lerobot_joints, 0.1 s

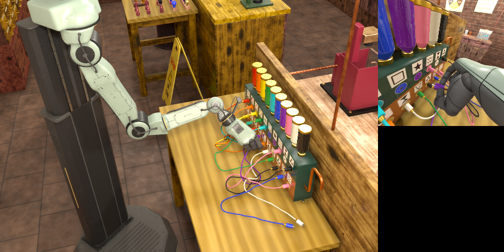R joints -47 14 90 -34 -69 82, 579 399 143, 26 36 -90, 91 -41 9, 1, tips 23 41 127, 26 68 130, 8 54 76, -14 52 67. Torso joints 733. Base. Camera 1251 -811 1331, -52 60 -61, 78 62 -6
{"j1.pos": -47.3, "j2.pos": 14.1, "j3.pos": 90.1, "j4.pos": -34.0, "j5.pos": -68.8, "j6.pos": 81.6, "grip.pos": 1, "thumb_x.pos": 23.4, "thumb_y.pos": 41.0, "thumb_z.pos": 127.5, "index_x.pos": 25.5, "index_y.pos": 68.5, "index_z.pos": 130.2, "middle_x.pos": 7.9, "middle_y.pos": 53.7, "middle_z.pos": 75.8, "ring_x.pos": -13.7, "ring_y.pos": 52.4, "ring_z.pos": 66.9, "t1.pos": 732.5, "forward.pos": 0.0, "left.pos": 0.0, "turn_left.pos": 0.0}

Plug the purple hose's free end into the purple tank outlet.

{"j1.pos": -50.1, "j2.pos": 19.5, "j3.pos": 81.4, "j4.pos": -41.0, "j5.pos": -72.9, "j6.pos": 93.8, "grip.pos": 0, "thumb_x.pos": 27.0, "thumb_y.pos": 60.0, "thumb_z.pos": 117.5, "index_x.pos": 28.2, "index_y.pos": 50.1, "index_z.pos": 118.8, "middle_x.pos": 7.9, "middle_y.pos": 53.7, "middle_z.pos": 75.8, "ring_x.pos": -13.6, "ring_y.pos": 51.8, "ring_z.pos": 66.8, "t1.pos": 732.6, "forward.pos": 0.2, "left.pos": 0.0, "turn_left.pos": 0.0}
